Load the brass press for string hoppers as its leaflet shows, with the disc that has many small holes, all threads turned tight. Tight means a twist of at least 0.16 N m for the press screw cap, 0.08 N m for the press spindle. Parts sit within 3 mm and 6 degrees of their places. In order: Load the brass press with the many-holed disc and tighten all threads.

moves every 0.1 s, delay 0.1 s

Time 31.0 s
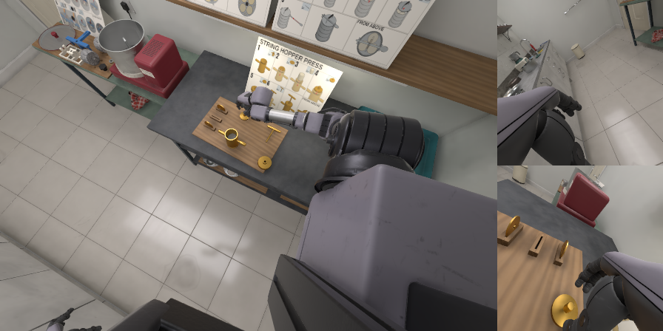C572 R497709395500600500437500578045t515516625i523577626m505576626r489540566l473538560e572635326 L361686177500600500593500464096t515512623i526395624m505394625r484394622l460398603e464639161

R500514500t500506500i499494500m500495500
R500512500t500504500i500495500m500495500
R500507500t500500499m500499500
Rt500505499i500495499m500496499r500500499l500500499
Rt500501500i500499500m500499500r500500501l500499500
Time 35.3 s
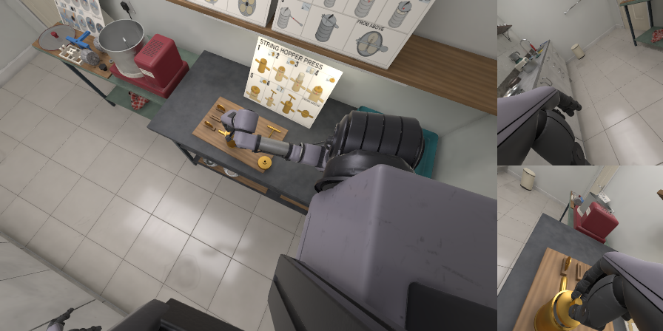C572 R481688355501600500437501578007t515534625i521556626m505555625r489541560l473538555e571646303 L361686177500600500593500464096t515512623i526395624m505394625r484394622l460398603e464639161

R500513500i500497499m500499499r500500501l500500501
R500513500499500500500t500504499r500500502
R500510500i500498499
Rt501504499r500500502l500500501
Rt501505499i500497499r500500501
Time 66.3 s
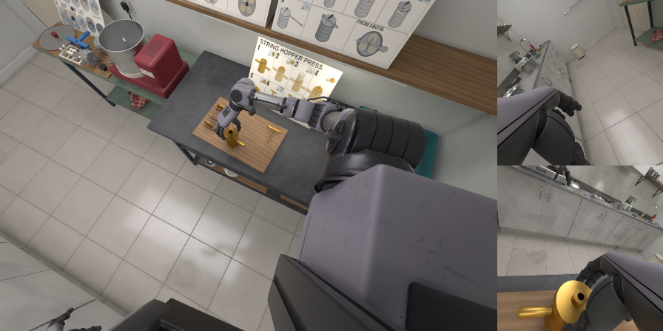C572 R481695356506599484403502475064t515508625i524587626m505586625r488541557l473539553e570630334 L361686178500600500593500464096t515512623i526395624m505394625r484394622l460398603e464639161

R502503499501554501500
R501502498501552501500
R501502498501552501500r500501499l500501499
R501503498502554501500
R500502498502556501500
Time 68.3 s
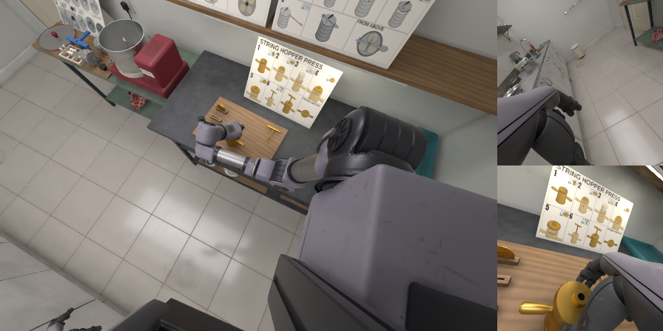C572 R481695355492599515585499553064t514507625i524586626m505586625r488543556l472540551e532650291 L361686178500600500593500464096t515512623i526395624m505394625r484394622l460398603e464639161

Rt503518499i499492500
Rt502508500i500496500m500496500
Rt500499500i500501500m500500501
Rm500501500
Rt500499500
Ri500501500m500500499
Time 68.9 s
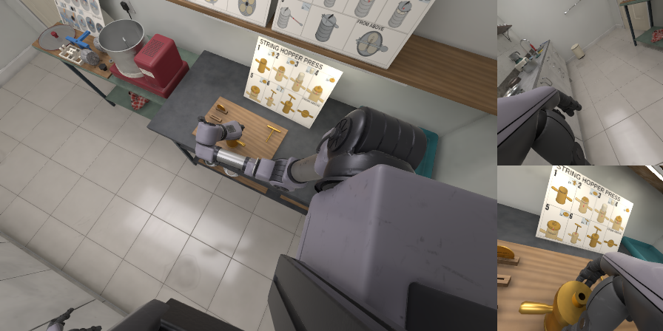C572 R481696355492599515585499553067t514506624i524588626m505588626r488543556l472540551e531650291 L361686178500600500593500464096t515512623i526395624m505394625r484394622l460398603e464639161

Rt500499500i500501500m500501500
Rt500495500i501505500m500506500r500500501l500500501
Rm500507500r500499505l500499504
Rt501496500m500504500r500497506l501497505
Rr500498507l501498506
R501500500500494500500m500499500r500499505
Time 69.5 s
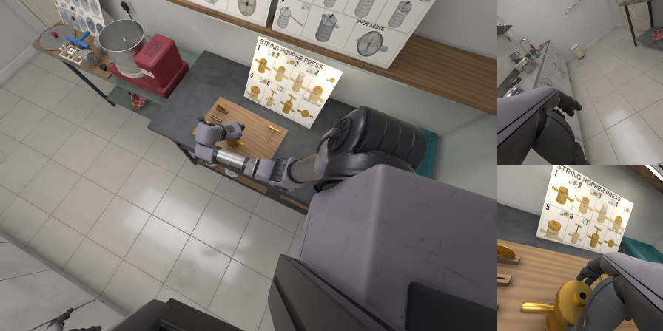C572 R480696355492599515585499553078t515501624i525593626m505594626r489540561l473538555e531650291 L361686178500600500593500464096t515512623i526395624m505394625r484394622l460398603e464639161

R501500500500484500500r500500504l500500503
R502500500500471500500
R502500501500460500500
R502500502500452500500l500500501
R502500503500446500500
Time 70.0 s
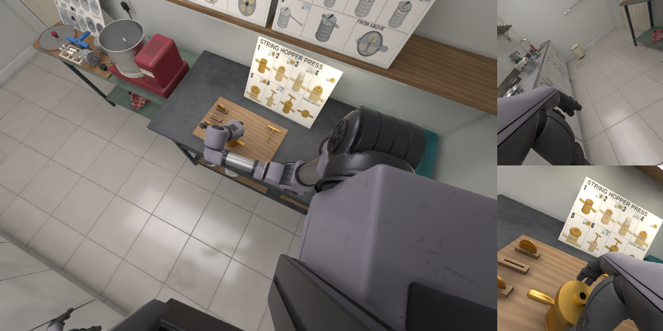C572 R481696355487599509551499586078t515500624i525593626m505594626r489540566l473538559e547652287 L361686177500600500593500464096t515512623i526395624m505394625r484394622l460398603e464639161

R501499503500444500500
R500499503499443500500
R500499502499443501500
R500499502499444501500
R499499502499444501500
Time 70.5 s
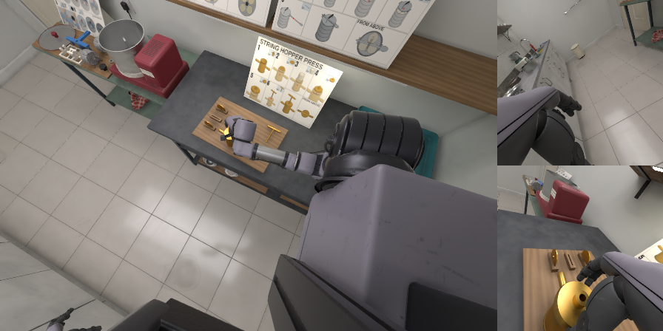C572 R481696356486599495463500593078t515500624i525593626m505594626r489540566l473538560e570647299 L361686178500600500593500464096t515512623i526395624m505394625r484394622l460398603e464639161

R498498502499445501500
R498498502498446500500
R499499502498449500500
R498499501498449500500
R498498501498446500500
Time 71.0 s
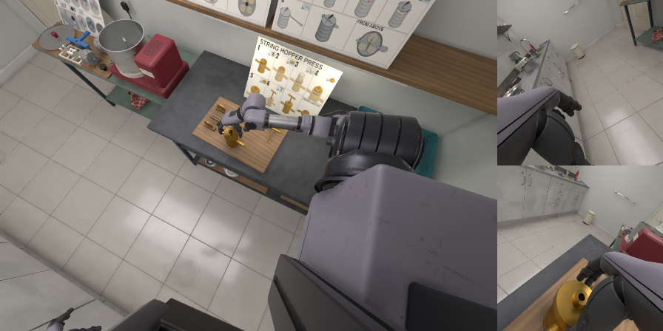C572 R481696356499599485401501512078t515500624i525593626m505594626r489540566l473538560e576630330 L361686178500600500593500464096t515512623i526395624m505394625r484394622l460398603e464639161

R497497500498443500500
R497497500498443500500
R497498498498444500500
R498498497498447499500
R498498498499452499500
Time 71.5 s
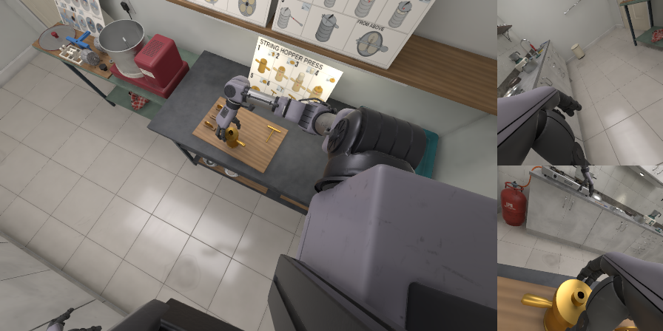C572 R480696356513599490437501423078t515500624i525593626m505593626r489540566l473538560e546634333 L361686178500600500593500464096t515512623i526395624m505394625r484394622l460398603e464639161

R498498498499462499500
R500499498499475498500
R501499499500488498500
R500499500500496499500
hold
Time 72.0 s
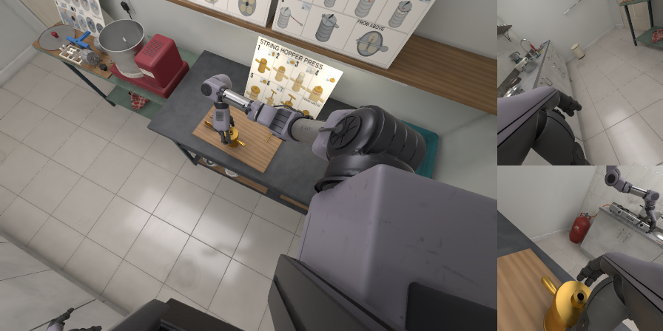C572 R480695356517599497481500402078t515500624i525593626m505593626r489540566l473538560e532634330 L361686178500600500593500464096t515512623i526395624m505394625r484394622l460398603e464639161

hold
Rt500502500i500498500m500498500
Rt500506500i499495500m500494500
Rt500509500i499491500m500491500
Rt500511500i499490500m500489500
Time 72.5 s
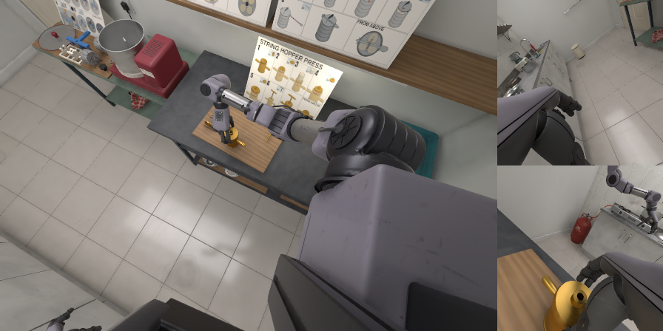C572 R480695356517598497481500402071t515504624i524590626m505590626r489540566l473538560e531634330 L361686178500600500593500464096t515512623i526395624m505394625r484394622l460398603e464639161

Rt500503500i500499500m500499500
Rt501518499i500493500m500494499r500500498l500500498
Rt502532496i499486500m500487497r500500497
Rt502538493i499482499m500483496l500500497
R500500500500504500500r500500497
R500501500500513500500t503539492i498479498m500481496r500500497l500500498
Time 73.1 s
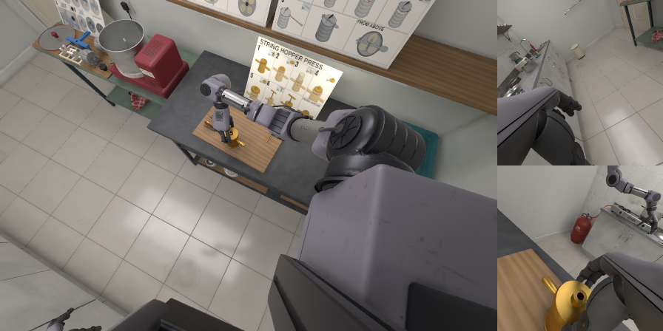C572 R480695356517598497480500402063t514508624i524587626m505586625r489540563l473538557e532634330 L361686177500600500593500464096t515512623i526395624m505394625r484394622l460398603e464639161

R501502501501525500500t504538492m500480496l500500498
R501503501501538500500r500500497l500500498
R502503501501548501500
R503503501501553501500m500481496r500501497l500501498
R503503500501556500500
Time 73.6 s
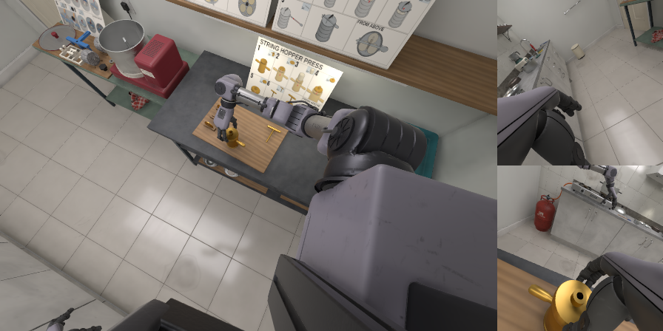C572 R480695356512599488427501432062t514509625i524586626m505585625r489540558l473538554e557632334 L361686178500600500593500464096t515512623i526395624m505394625r484394622l460398603e464639161

R503503500501555500500
R503504499501554500500r500501499l500501498
R503504498501553501500
R502503498501553501500
R501503497501553500500
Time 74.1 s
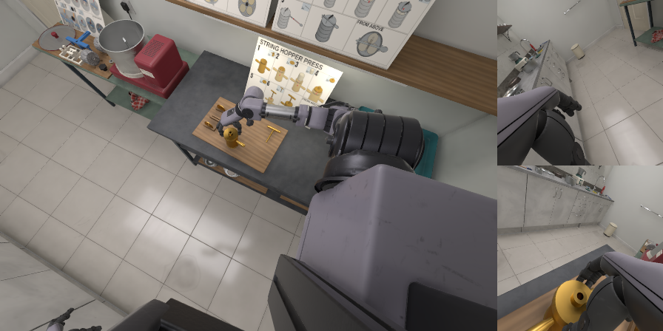C572 R481696356499599483401501513062t514508625i524586626m505584625r488542556l472539552e577631328 L361686178500600500593500464096t515512623i526395624m505394625r484394622l460398603e464639161

R500503497502553500500t505539492i498481498m500483497r500501499l500501499
R500503497502552500500
R500504498501549500500
R499505499501543499500
R499506499501536499500
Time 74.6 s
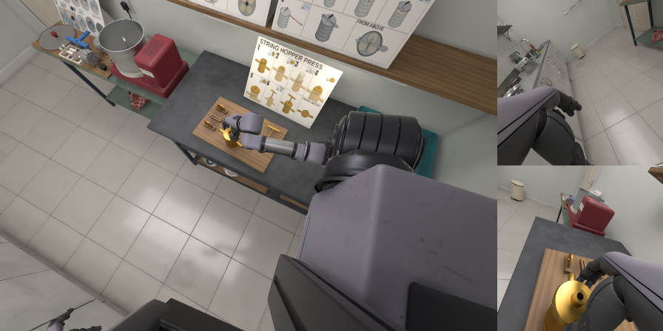C572 R481696356485599492452500588062t514508625i524585625m505584625r488543555l472540550e574645302 L361686177500600500593500464096t515512623i526395624m505394625r484394622l460398603e464639161

R500508499501532499500t505538492m500484497
R500509499500530499500
R500509499500528499500t503538493i499483499
R500508499500526499500
R501508499500524498500
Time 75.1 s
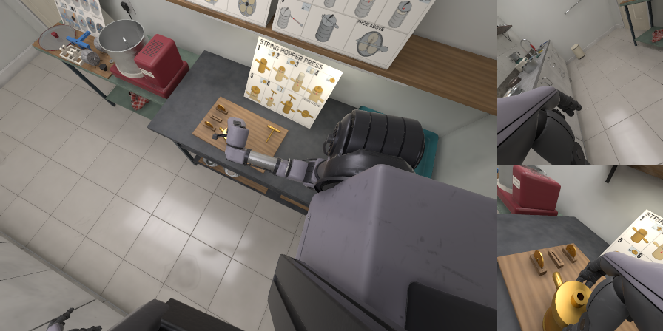C572 R480696356483598503512499599062t513507624i524584625m505583625r488543555l472540550e556652289 L361686178500600500593500464096t515512623i526395624m505394625r484394622l460398603e464639161

R502508498500523498500t505536494i499485499
R502508498499522498500m500485497
R502508498499522499500
R502508497499515499500t505536494i499484498
hold
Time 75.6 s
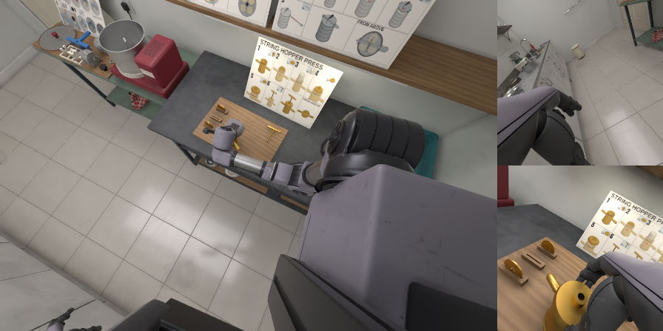C572 R480696356485598509546499589062t512507624i524585626m505584625r488543555l472540550e546652287 L361686178500600500593500464096t515512623i526395624m505394625r484394622l460398603e464639161

hold
hold
hold
hold
R503506497t505529496i499487499m500487498
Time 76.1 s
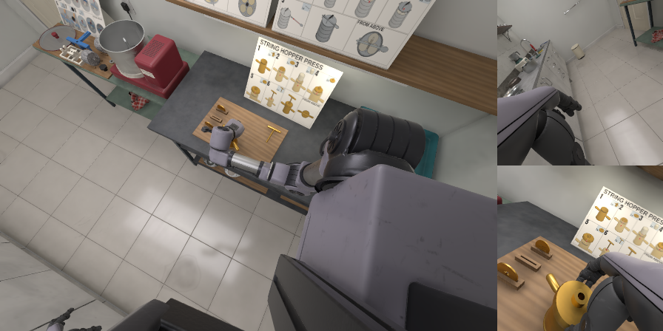C572 R480696356486599509550499586062t511507624i524585625m505584625r488543555l472540550e545652287 L361686178500600500593500464096t515512623i526395624m505394625r484394622l460398603e464639161

R503504497t502511500i500495500m500495500
R503503498t499500500i500500501m500500501
R502499498t499499500i500501500m500501500
R502491498
R502480499t499499500
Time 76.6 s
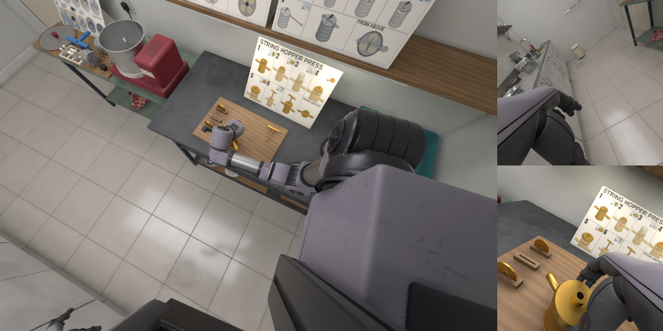C572 R481695355487599509551499586066t512506624i524588625m505586625r488543555l472540550e545652287 L361686177500600500593500464096t515512623i526395624m505394625r484394622l460398603e464639161

R507469503t500497500i500501500m500502500
R516462505499500499500t501494500i500505500m500506500r500499503l500499503
R525459508499500498500t502495500i501506500m500507500r500499505l501498505
R530459509498500497500t503497500i500503500m500504500r500499506l501498506
R536463511498500497500t502500500r500499506l500499505
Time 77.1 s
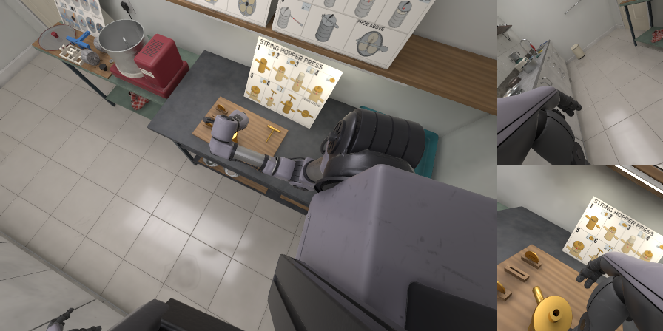C572 R487680357487599508551499586075t512501624i525591625m505591625r488542558l473539553e550652292 L361686178500600500593500464096t515512623i526395624m505394625r484394622l460398603e464639161

R542472514497500497500t502501500r500499505l500499504
R548486515497500497500r500499504
R550498516497500497500
R549512515497500496500
R546522514497500496500
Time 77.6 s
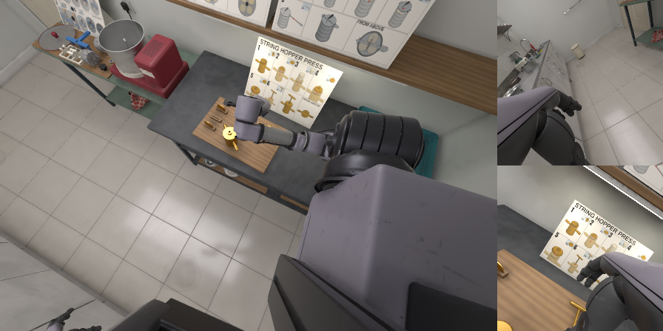C572 R512669364492600504551501586076t515501624i525592625m505592625r489540566l473537559e584633321 L361686177500600500593500464096t515512623i526395624m505394625r484394622l460398603e464639161

R540531512497500498500
R534537510497500498500
R531543509
R526545507498501499500
R524547507499500499500
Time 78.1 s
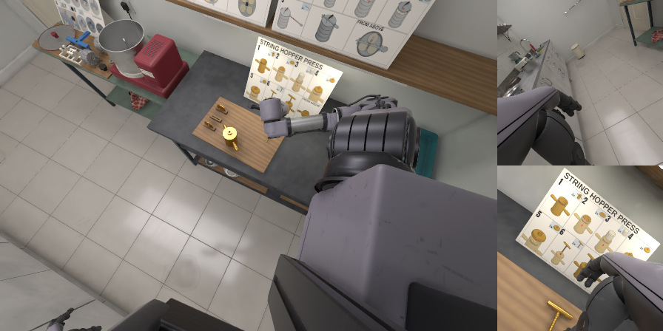C572 R532688369497600499551503586076t515501624i525592625m505592625r489540566l473537559e598620325 L361686177500600500593500464096t515512623i526395624m505394625r484394622l460398603e464639161

R521546507499500499500
R514537504
R506526501500500499500
R501514500
hold
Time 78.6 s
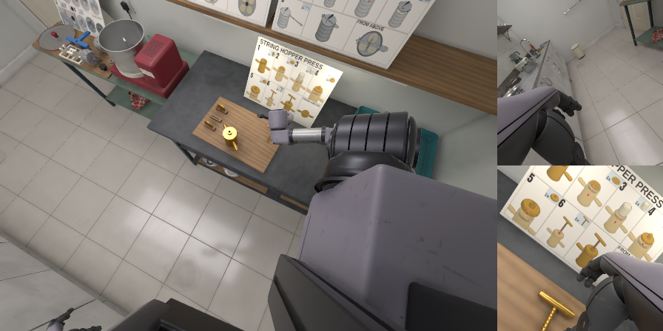C572 R539706372498600497551503586076t515501624i525592625m505592625r489540566l473537559e596628316 L361686178500600500593500464096t515512623i526395624m505394625r484394622l460398603e464639161

hold
hold
R500504500t500503500i500498500m500498500
R500507500t500507500i499494500m500495500
R500508500500500501500t500510500i499491500m500491500
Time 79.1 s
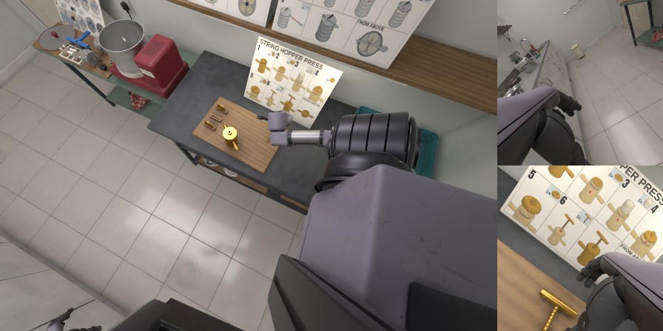C572 R539708372499600497551503586073t515503624i525591625m505591625r489540566l473537559e595630314 L361686178500600500593500464096t515512623i526395624m505394625r484394622l460398603e464639161

R500507501t500511500i499490500m500490500
R501508501t500511500i499489500m500489500
R500508500t500511500i499489500m500489500
R500508499t500510500i499489500m500489500
R500508500t500503500i500498500m500498500
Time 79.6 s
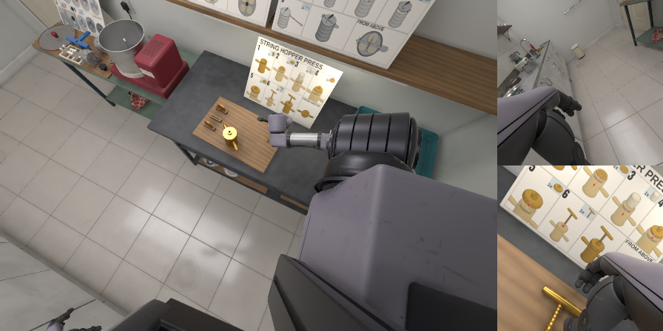C572 R539712372498600497551504586040t515519624i523574625m505575625r489540566l473537559e593632312 L361686177500600500593500464096t515512623i526395624m505394625r484394622l460398603e464639161

R500508501t501514497i499493498m500493498r500500498l500500499
R500507500t500499500i500498500m500498500r500499500l500500501
R500507500t500500501r500500501l500500501
R500507500t500507499i500497500m500497500r500500499l500500499
R500505500t500499500i500501500m500500501r500500501l500501500
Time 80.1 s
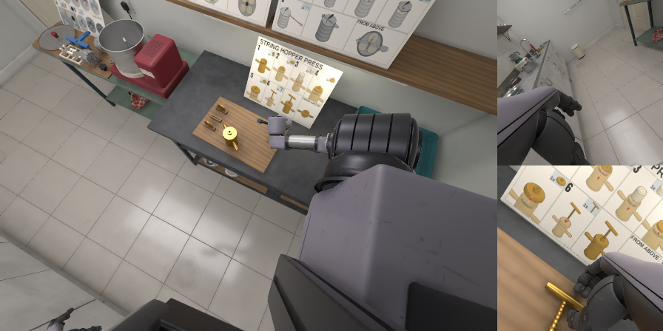C572 R539716372498600497551504586030t515524624i522569625m505569625r489540566l473537560e591635310 L361686177500600500593500464096t515512623i526395624m505394625r484394622l460398603e464639161

Rt500498500i500501500l500500501
Ri500502501r500500501l500500501
Ri500502501
Rt500500501i500501501m500499501
Rt500504500i500497500m500495500
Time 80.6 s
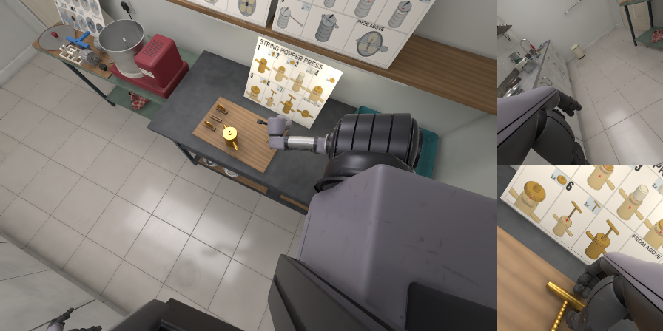C572 R539717372498600498551503586028t515524624i522568625m505568625r489540566l473538560e591635310 L361686178500600500593500464096t515512623i526395624m505394625r484394622l460398603e464639161

Rt500505500i500496500
Rt500505500i500495500m500495500
Rt500504500i500495500m500495500
Rt500504500i499494500m500495500
Rt500504500i499494500m500495500
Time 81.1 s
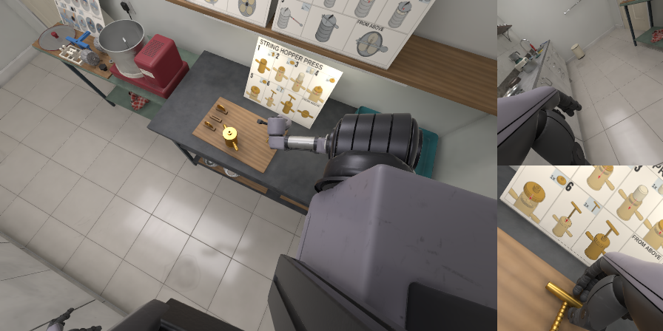C572 R539717372498600498551503586015t515531624i522563626m505560625r489540566l473538560e591635310 L361686178500600500593500464096t515512623i526395624m505394625r484394622l460398603e464639161

Rt500504500i499494500m500495500
Rt500499500i499493499m500495500
Ri499492499m500500499
hold
Rt500510498i500497499m500497499r500500499l500500499
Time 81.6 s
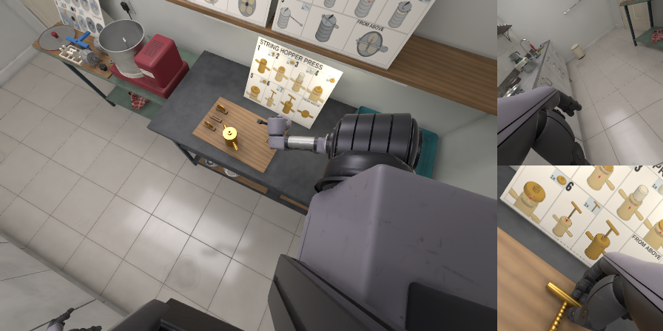C572 R540717372498600498551503586011t515530625i521557626m505557625r489540566l473538560e591635310 L361686178500600500593500464096t515512623i526395624m505394625r484394622l460398603e464639161

Rt501517495i500495497m500493497r500500497l500500497
Rt502521493i499492496m500491496
R500500498t502519494r500500497l500500497
R500493499r500500497l500500498
R497484498502499500500i499491497l500500498
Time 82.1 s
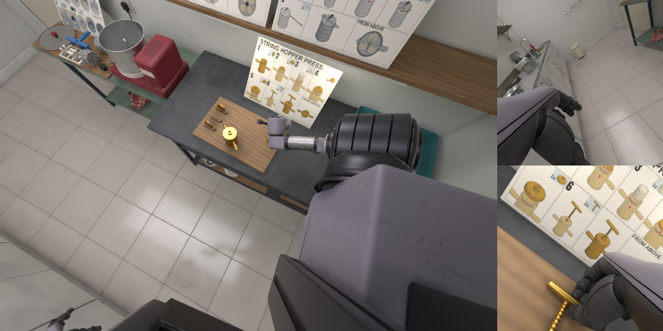C572 R539717372498600497551503586008t515534624i521557625m505556625r489540562l473538556e591635310 L361686177500600500593500464096t515512623i526395624m505394625r484394622l460398603e464639161

R489475497509496500500t502517494r500500497l500500498
R480471493516492500500
R471469487524488500500r500501497l500501498
R465467485530485500500
R463463484532484500500
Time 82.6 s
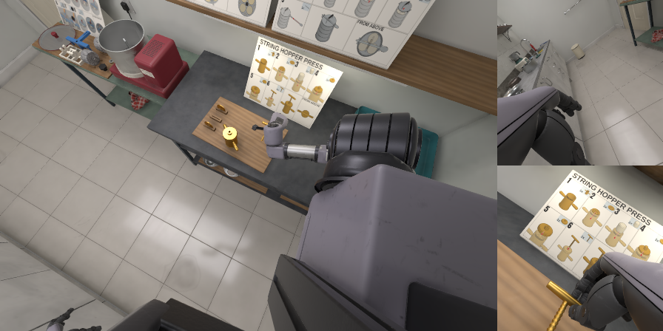C572 R528700369497595530537474589008t515533624i521557625m505555625r488541558l473538553e591639297 L361686177500600500593500464096t515512623i526395624m505394625r484394622l460398603e464639161

R462460485533484500500r500501498l500501498
R463458486532484501500
R462456486533483501500
R463458487533483501500
R463462488532483500500
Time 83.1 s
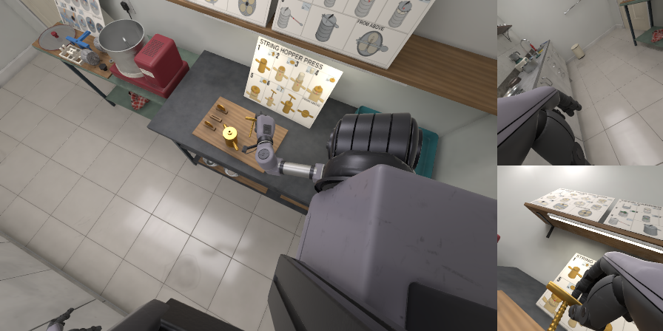C572 R508677363482563575513426566008t515533624i521557625m505555625r488542556l472539551e587643285 L361686177500600500593500464096t515512623i526395624m505394625r484394622l460398603e464639161

R463468488532483500500
R463477488532483501500
R464488489532483501500
R465496491530483500500
R474505494522487500500
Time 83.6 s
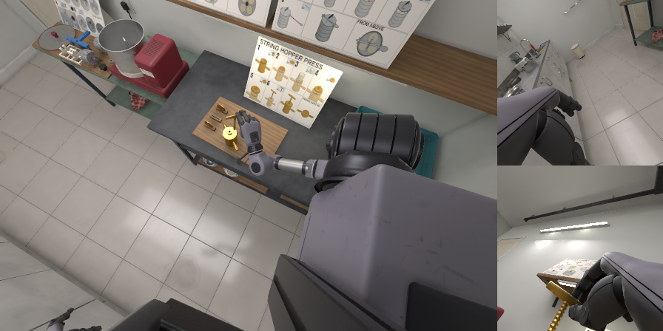C572 R488665358458515590499401516008t515533624i521557625m505555625r488542556l472539551e578646293 L361686177500600500593500464096t515512623i526395624m505394625r484394622l460398603e464639161

R485509497513492500500
R493508498506496500500
hold
hold
hold
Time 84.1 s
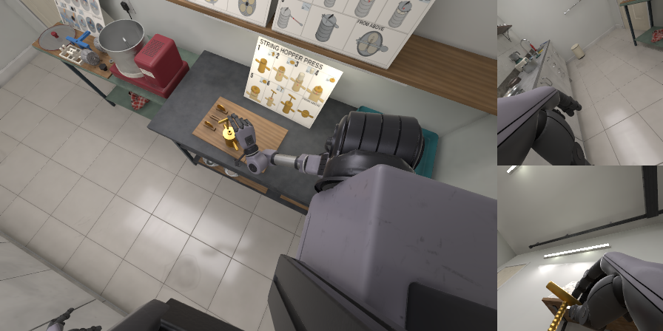C572 R484667357452504587499400504008t515533624i521557625m505555625r488542556l472539551e572647296 L361686178500600500593500464096t515512623i526395624m505394625r484394622l460398603e464639161

hold
R500502499498500496500
R500505497496500492500
R501507497496500493500
R500507499
R499506500500501500500
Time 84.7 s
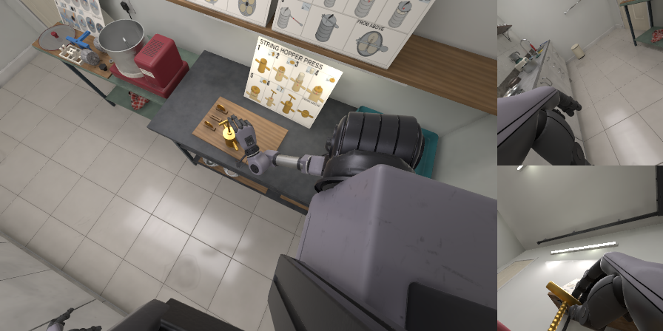C572 R484669356452511587491401508008t515533624i521557625m505555625r488542556l472539551e575647295 L361686177500600500593500464096t515512623i526395624m505394625r484394622l460398603e464639161

R499506499500505501500
R498504497500515500500
R496502495500525500500
R495502494499529500500m500490496r500501500l500501500
R495502495499525500500
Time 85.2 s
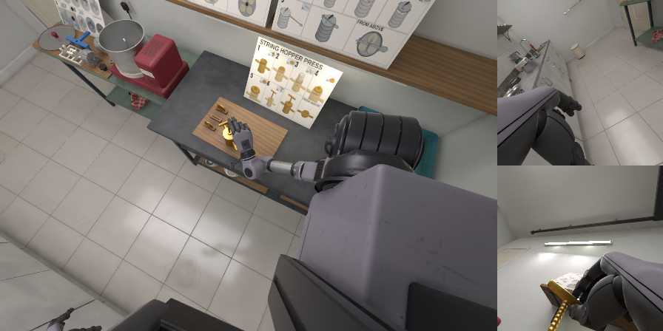C572 R483671355475511596494401510008t515534624i521557626m505556625r488542556l472539551e562651287 L361686177500600500593500464096t515512623i526395624m505394625r484394622l460398603e464639161

R497502497499516499500
hold
hold
Rm500489494
Rt502512497i499492498m500492496
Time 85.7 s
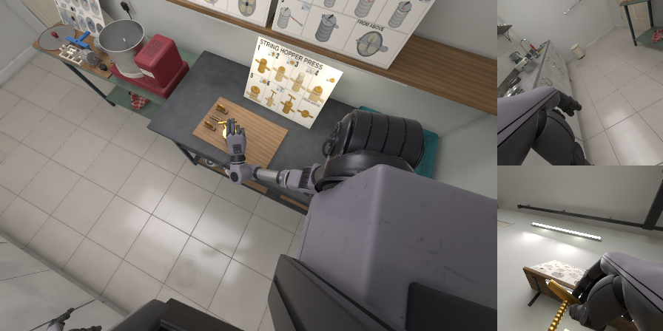C572 R483671354494512599495401511008t515534624i521558626m505557626r488543556l472540551e556652285 L361686178500600500593500464096t515512623i526395624m505394625r484394622l460398603e464639161

Rt501504499i500497499m500497499
Rt500499500i500500499m500501500
Ri500500499
Rt500499500i500501500
Rt500499500m500500499
Rt500497500i500502500m500502500
Rt500493500i501507499m500508499r500499503l500499502
Rt500490500i501511499m500513499r500498506l500499504
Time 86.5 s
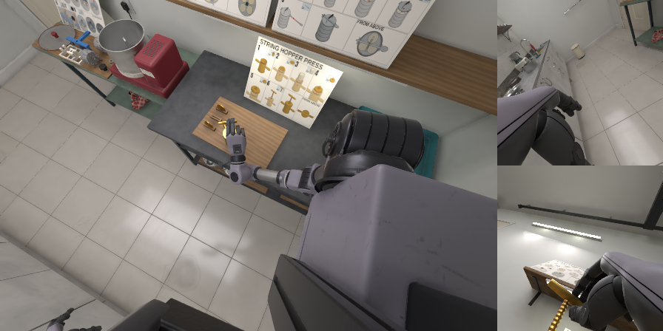C572 R483671354494512599495401512015t515531624i522562626m505560626r488543556l472540551e556652285 L361686178500600500593500464096t515512623i526395624m505394625r484394622l460398603e464639161

Rt500489500i501512499m500513499r500497507l500499504
Rt500489500i501510500m500510500r500499506l500499505
Rt500489500i501509500m500509500r500500504l500499504
Rt500488500i501509500m500509500l500499503
Rt500488500i501510500m500510500l500499502
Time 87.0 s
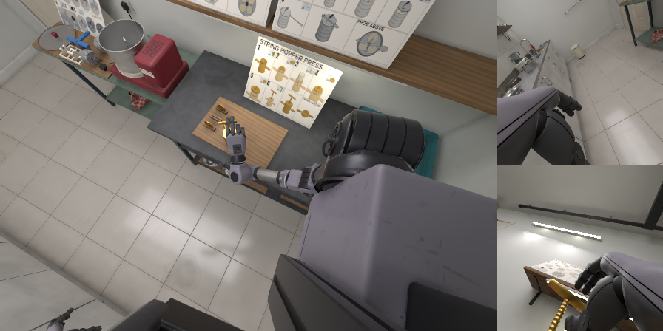C572 R483671354494512599495401512045t515517624i523577625m505577625r489540564l473538557e556652285 L361686177500600500593500464096t515512623i526395624m505394625r484394622l460398603e464639161

Rt500488500i501511500m500511500r500500501
Rt500493500
Rt500498500
hold
hold
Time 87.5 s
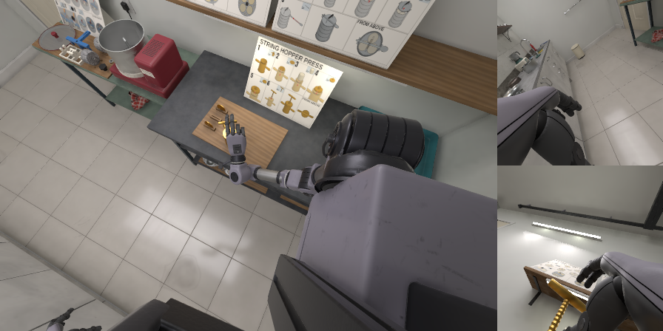C572 R483671354494512599495401512072t515503624i524590625m505591625r489540566l473537559e556652285 L361686178500600500593500464096t515512623i526395624m505394625r484394622l460398603e464639161

R500500499
R500500498
R501500494
R501499491
R501498489499500500500
R501498489497499499500
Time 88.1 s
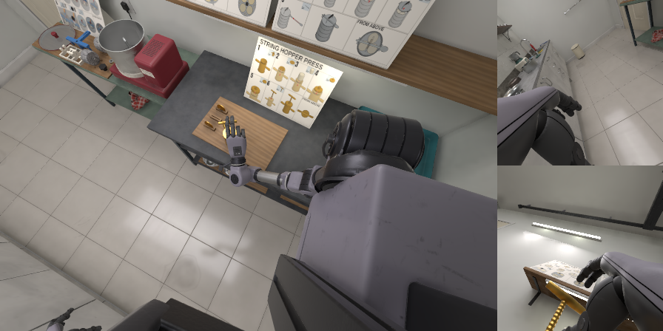C572 R483671351494513599495401512072t515503624i524590625m505591625r489540566l473537559e557652282 L361686177500600500593500464096t515512623i526395624m505394625r484394622l460398603e464639161

R502497494490497497500
R503496499483494495500
R503495504479493494500
R502496506477492494500
R501495507476492494500
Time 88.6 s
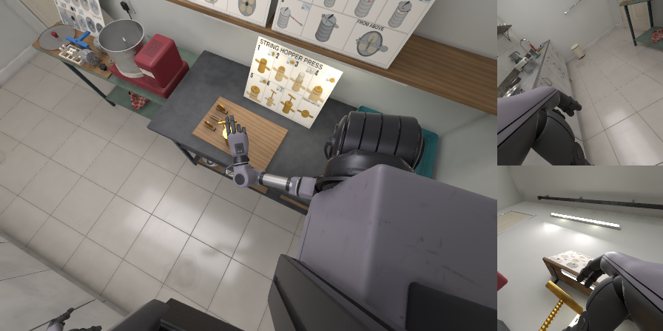C572 R484670350488538592486408537072t515503624i524590625m505591625r489540566l473537559e567650277 L361686178500600500593500464096t515512623i526395624m505394625r484394622l460398603e464639161

R502495507476492493500
R502496508477492493500
R502496508477492494500
R501495509476492494500
R501496509476493493500
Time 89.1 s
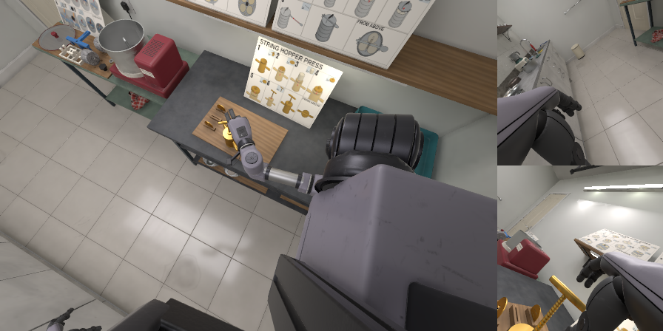C572 R485670353482578560468438571072t515503624i524590625m505591625r489540566l473537559e578647278 L361686177500600500593500464096t515512623i526395624m505394625r484394622l460398603e464639161

R500498509476493493500
R500501508478493494500
R500505506483494495500
R501508503488496496500
R500510501
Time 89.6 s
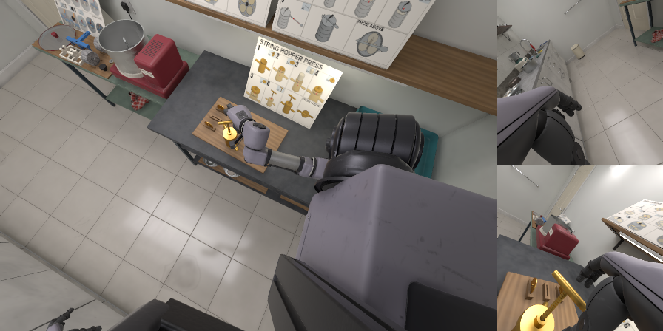C572 R485672356485595527454469583072t515503624i524590625m505591625r489540566l473537559e579646292 L361686178500600500593500464096t515512623i526395624m505394625r484394622l460398603e464639161

R500510501498500499500
R500507500
hold
hold
hold
R514501490
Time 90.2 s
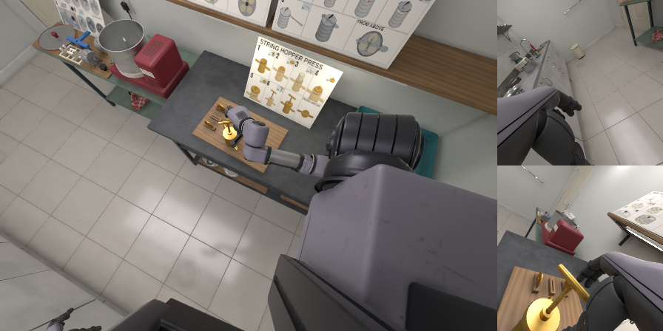C572 R486674356486596525454471584072t515503624i524590625m505591625r489540566l473537559e579646293 L361686178500600500593500464096t515512623i526395624m505394625r484394622l460398603e464639161

R526501479
R521501468
R503501464
R482502467
R468502478i500498501
